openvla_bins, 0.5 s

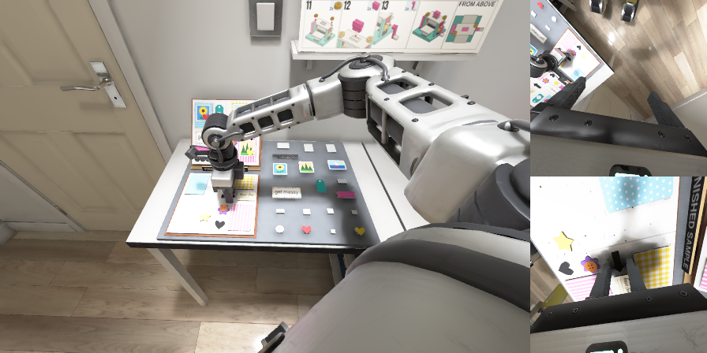R -99 50 580, 0 69 72, 3 -72 69, 28. L -290 -62 141, 0 69 72, -82 41 -40, 110. Base. Head -35 46. Camera 1287, 0 -69 -72

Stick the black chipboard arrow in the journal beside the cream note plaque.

123 124 124 128 128 128 65 128 128 128 128 128 128 255 128 128 128 128 128
